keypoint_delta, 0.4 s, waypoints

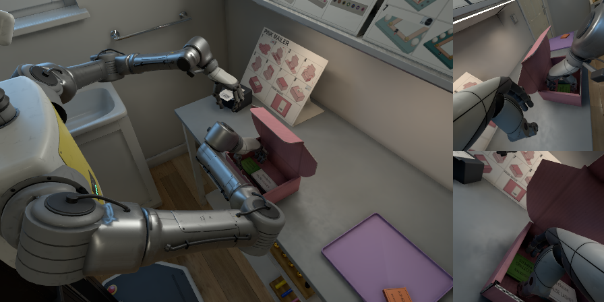R 31 804 735, 2 100 1, 86 -2 51, 62, tips 12 11 134, 25 90 135, 7 90 135, -11 90 131. L -40 658 888, -3 100 -8, -97 0 25, 32, tips 15 -26 134, 25 -75 135, 7 -75 136, -11 -75 131. Base. Camera 1637, -5 71 70, 100 7 0

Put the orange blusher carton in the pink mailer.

R514419477494501496506500503t499497500i500504500m500504500r500503500 L500500500495500501504500499t500500500i500500500m500501500r500501500 B500500500
